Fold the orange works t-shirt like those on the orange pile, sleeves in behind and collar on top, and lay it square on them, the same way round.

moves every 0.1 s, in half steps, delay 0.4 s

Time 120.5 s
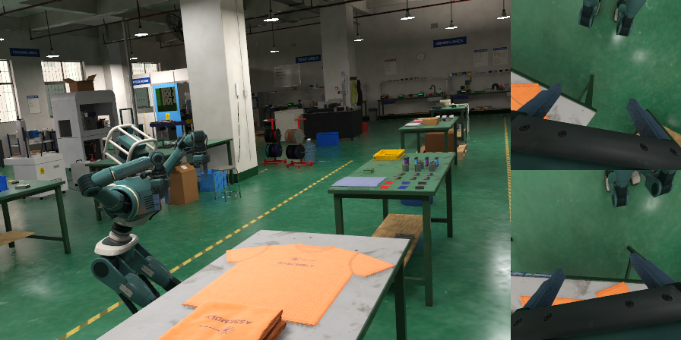C509 R387617759501600500515500599110e318580734 L422603839500600500516500599110e396562908

hold
B501499499
B503496498
B505492496
B508488494
B511484491
B514480489
B516477487
B518473486
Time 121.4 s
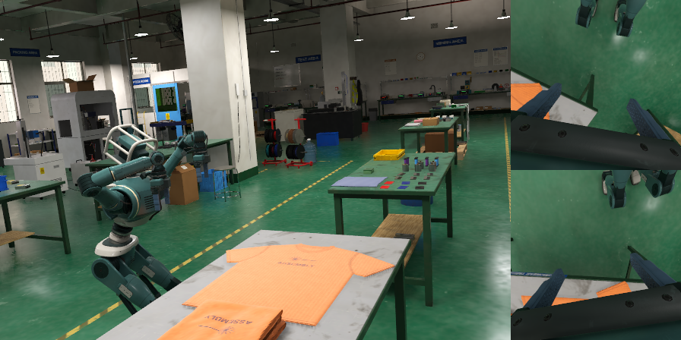C509 R388616757501600500516500599110e318580732 L423603836500600500517500599110e397562905

B519470484
B521468483
B523466481
B525464480
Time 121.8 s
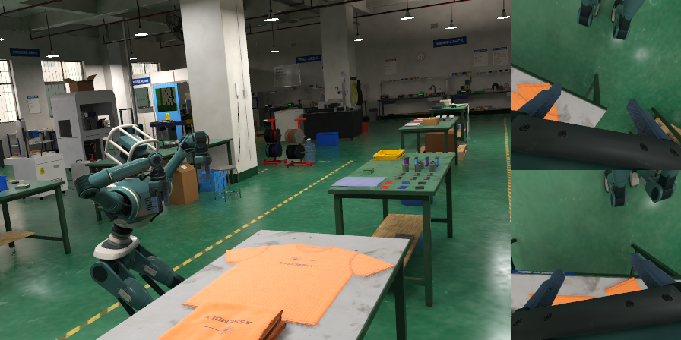C509 R388616746501600500519500598110e318580723 L426603825500600500520500598110e402562894

B525462480
B526460479
B526460478
B527460478
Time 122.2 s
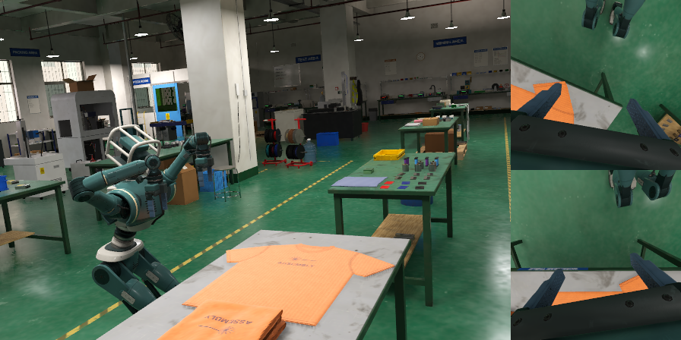C509 R389616728501600500524500597110e318580709 L431603805500600500525500597110e410562875

B527460478
B526461479
B525462479
B525463480
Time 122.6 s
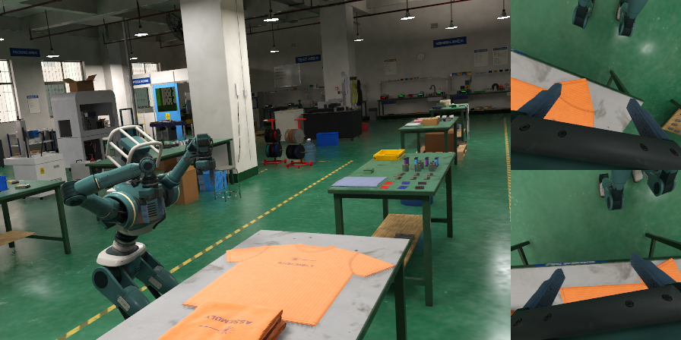C509 R389617706501600500530500595110e317580692 L435603780500600500531500595110e419562852

B524464481
B522467483
B520470484
B518473485
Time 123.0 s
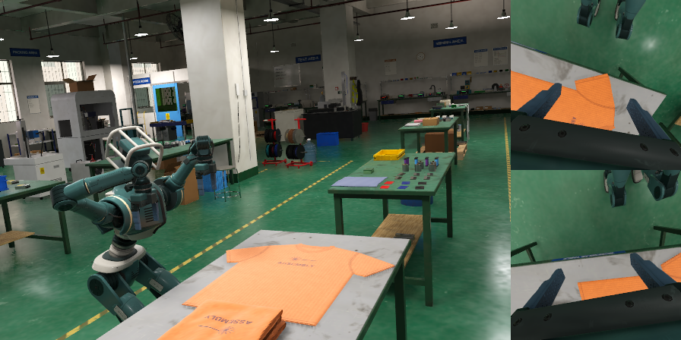C509 R387617684501600500536500593110e314580674 L438603754500600500537500593110e426562827

B516476487
B514479489
B512483491
B509487492
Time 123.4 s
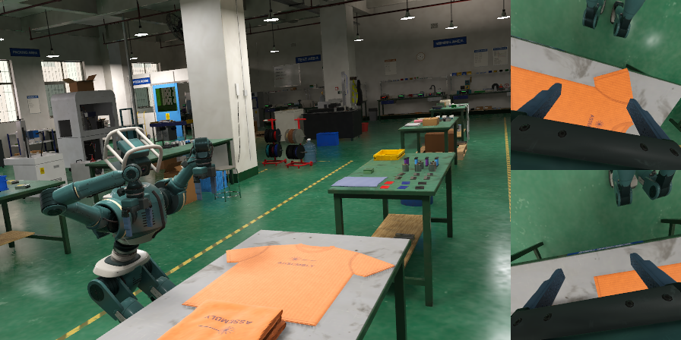C509 R384617665501600500541500591110e311580659 L439603733500600500541500591110e432562806

B506491495
B503495497
hold
hold
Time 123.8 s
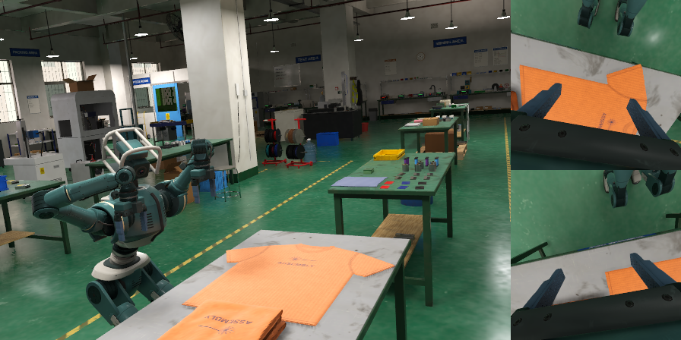C509 R382617653501600500544500590110e309580649 L439603719500600500545500590110e434562792

hold
hold
hold
hold
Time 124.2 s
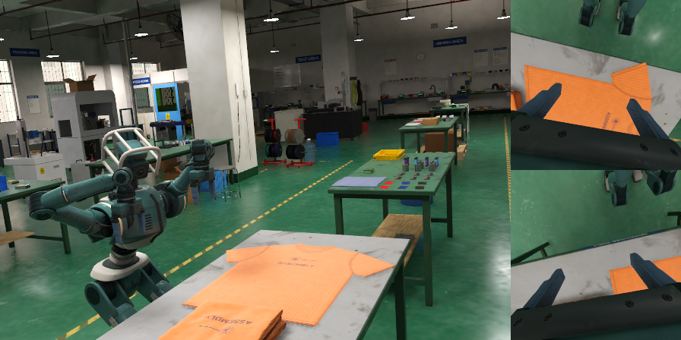C509 R381617649501600500545500589110e308580647 L439603715500600500545500589110e435562789

R499500497501502498500
R497500492502506496500
R495500487504510495500
R493500481507514494500e487510500
R492502479508518493500e482514501
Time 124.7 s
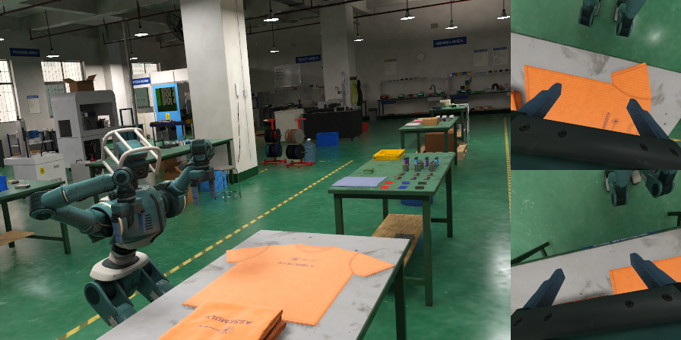C509 R381617650501600500545500589110e308580647 L439603715500600500545500589110e435562789

R490504474509522491500e479524497
R490506469511526490500e478532495
R489510466514528489500e478534495
R490514465517532488500e477544492
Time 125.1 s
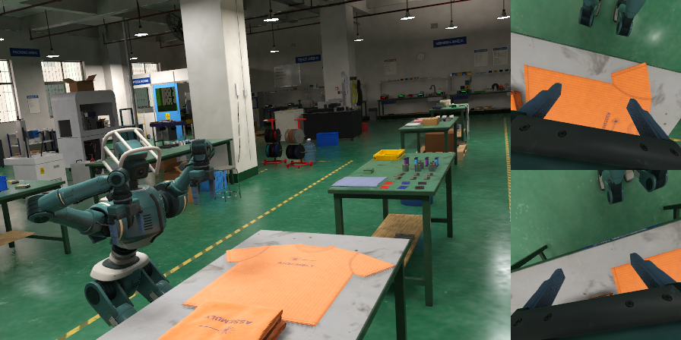C509 R380617646504600503552495585110e306582646 L439603715500600500545500589110e435562789

R491518461518532489500e481550489
R496522461520532489500e485552489
R500526462523532488500e491558487
R505532465526532490500e495560487
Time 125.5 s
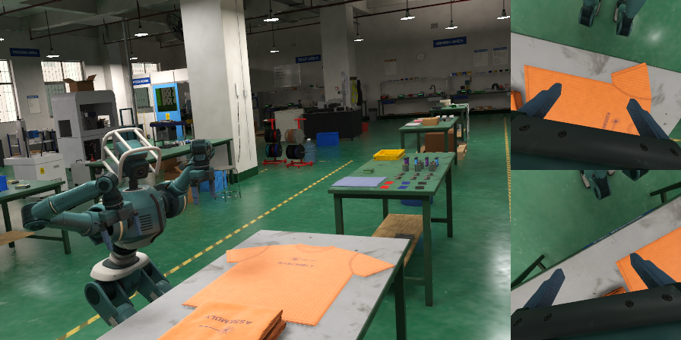C509 R378618640514599510567483573110e301588645 L439603715500600500545500589110e435562789

R514536469528530491500e505560485
R522540475527530493500e515560481
R533542480528528495500e523558480
R544540485529524500500e536556479
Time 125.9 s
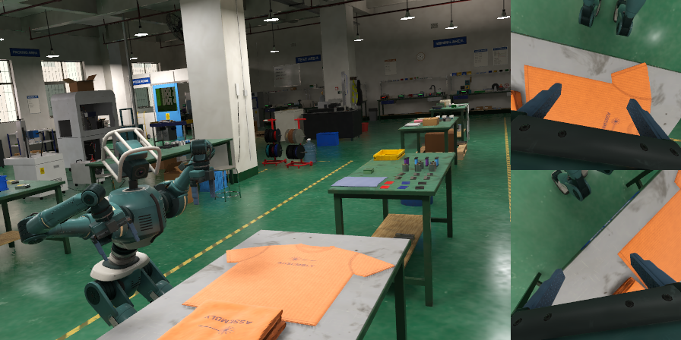C509 R377623632526594521579467551110e298600643 L439603715500600500545500589110e435562789

R552540491528520502500e548552478 Le498498499
R561538497524516505500e552542478
R570530506522514505500e560532479
R576528513519514511500e568522481
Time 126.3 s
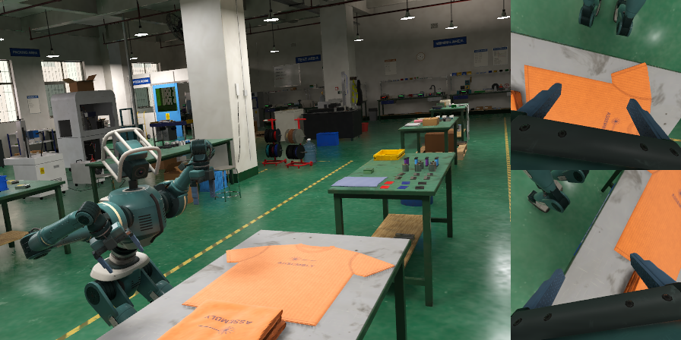C509 R383631627536587534586455524110e301613639 L439603715500600500545500589110e435562789

R580526517517514516500e576512482
R580524523512512521500e579502486
R578524527506512525500e582492489
R573522529503512528500e578482494
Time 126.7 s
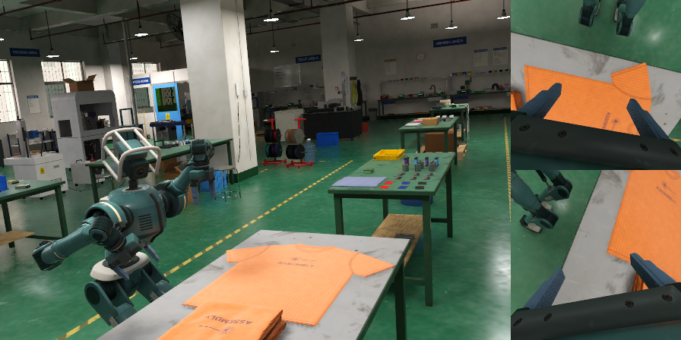C509 R396639627538581545589455506110e312622635 L439603715500600500545500589110e435561789

R567516526496514527500e574472496
R563508522491516529500e572466502 Le500500500
R553502518488516527500e569460507 Le500498500
R547498513482516525500e564454509
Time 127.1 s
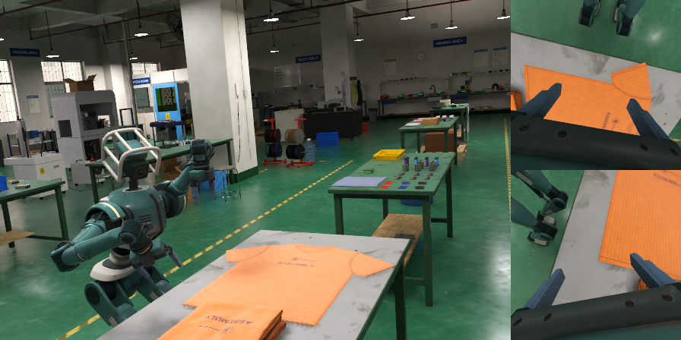C509 R413644632528583549595471494110e329623632 L439603715500600500545500589110e434562789

R541492506478518523500e558452513
R537486501477518520500e550452516
R530480496476520518500e540448518
R524478491476520513500e531448519
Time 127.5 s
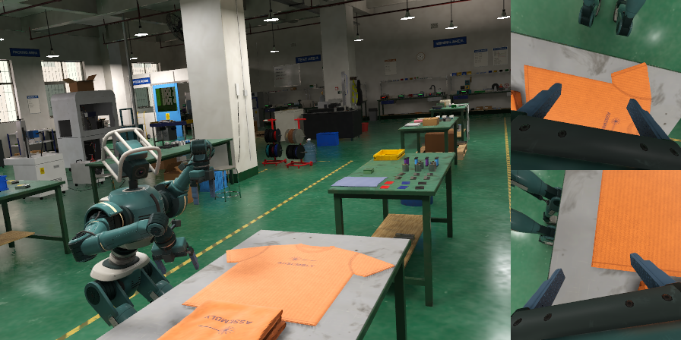C509 R426646637515590541598490485110e345616632 L439603715500600500545500589110e434561789

R519476487477518512500e528452520
R515474487478516510500e527458519
R512474488479516508500e520462518
R508478486482514505500e515468516
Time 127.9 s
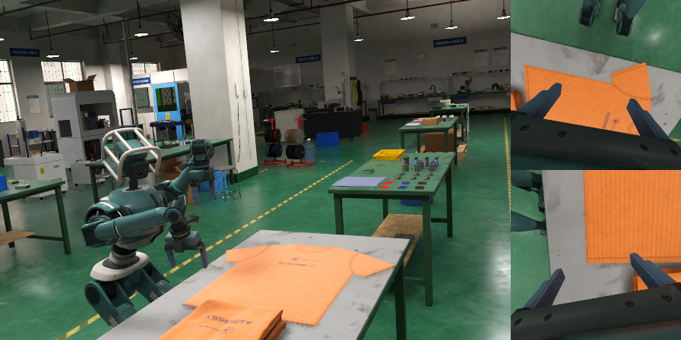C509 R433643637506597524596501472110e356605636 L439603715500600500545500589110e434561789

R506480487485512504500e509474513
R504484491488508503500e508480510
R502488495492506503500e505484509
Re503494503
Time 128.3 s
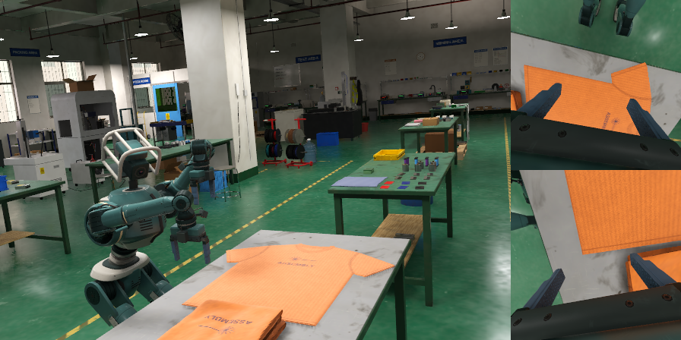C509 R436637634502600508592502460110e361596640 L439603715500600500545500589110e434561789

R501498498
hold
hold
R502504501500500500495 L509500509500496500495
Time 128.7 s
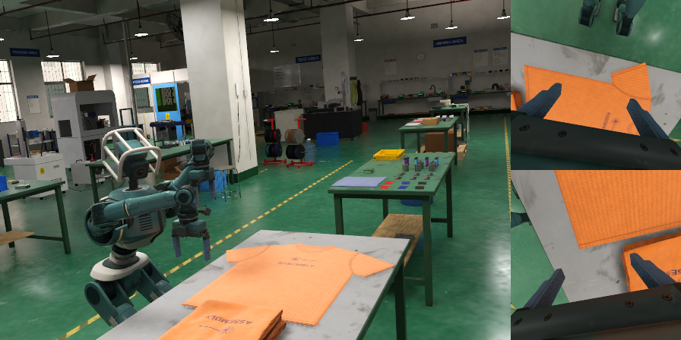C509 R437634632500600500589500455110e363592642 L439603715500600500545500589110e434561789

R504506500500500500489 L519500517500490500489
R510510498 L529502524500486500500
R512512497498500499493 L535504529500482500495
R512518497 L544508538500478500500
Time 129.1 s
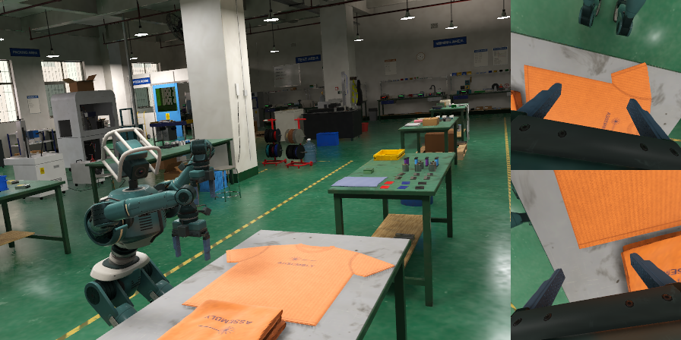C509 R437634632500600500589500455110e363592642 L439603715500600500545500589109e435561789

R512520497500500500495 L551510543500474500494
R515522496 L556514545500470500500
R518522495501500498494 L560518547500468500495e513506539
R515524496 L559524549500468500500
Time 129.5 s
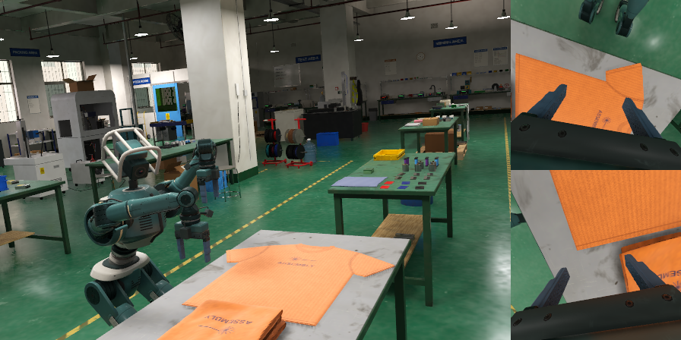C509 R439637632500600500589500455093e365592642 L446603720500600500535500594094e437562793

R515524496500500500495 L557526548500468500494
R515524496 L558530546500468500500
R513524495500500500494 L559532544502468501495
R511524496 L556534541503468499500e511512525
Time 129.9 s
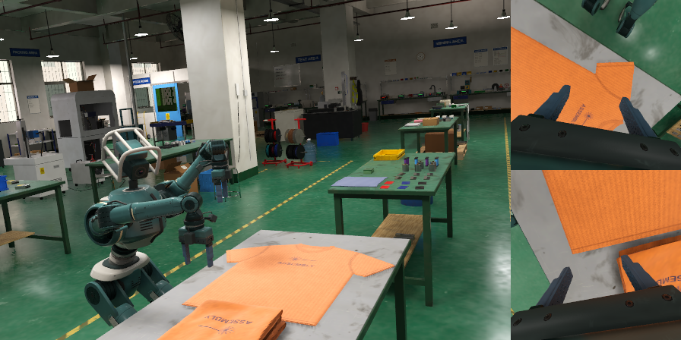C509 R442641631500600500589500455082e367594643 L458607730500600500513500599083e440563802

R511524496498500499495 L557536539501468498494e510510522
R511526496 L557540539500468500500
R508524497500500500494 L555542538500468500495
R505526498 L554544536500468500500
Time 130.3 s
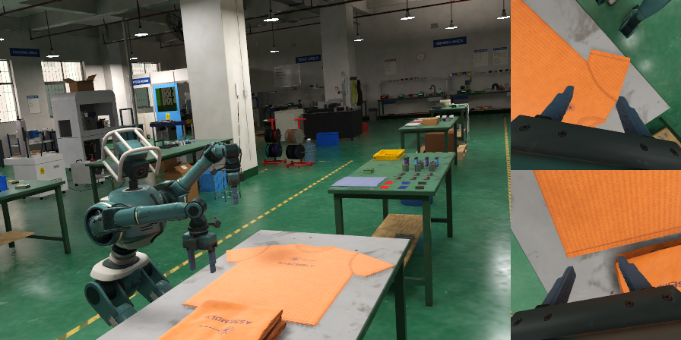C509 R445646630500600500589500455071e371597644 L470613740499600500490500599072e444566809

R505526498 L552546535501468498500e526536521
R505526498 L552548535501468498500e528542521
R503526497 L553550533500468500500
R502526496 L552550530500468500500
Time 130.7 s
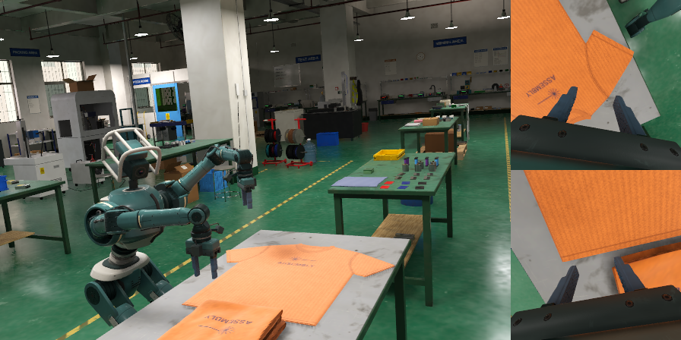C509 R447652629500600500589500455060e372599644 L482622748499600500467500594061e447570814

R502526496 L550550530500468500500e521538512
R503528499 L550552530501468498500e522542510
R503528499 L550554530501470498500e515534505
R502528496 L552554526501470498500e517536497
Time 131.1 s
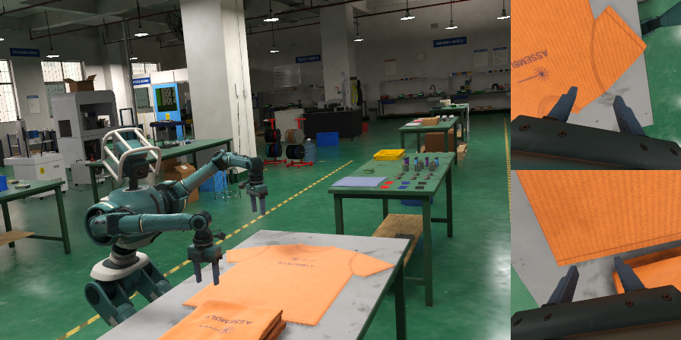C509 R448657629500600500589500455060e373602644 L493632755499600500445500584061e452577818

R500526496 L555558525500470500500e520546496
R502528496 L555568525500470500500
R501528498 L553576524500472500500
R501526498 L539576516501474498500
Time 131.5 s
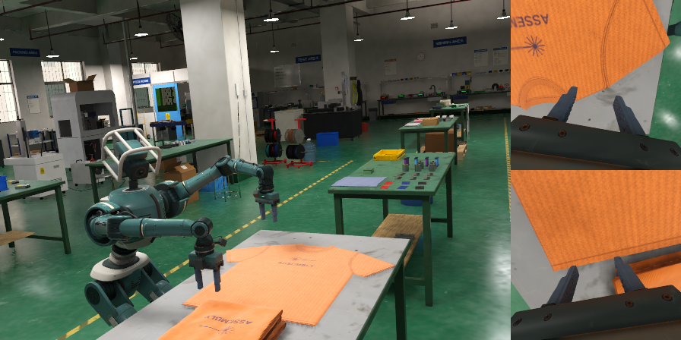C509 R448663629500600500589500455060e374604644 L504643761500600500428500569061e456585819

R499524497 L524574511499478497500
R499522497 L511566505499488497500
R499518497 L504556502
R501514498 L501544498500500500500
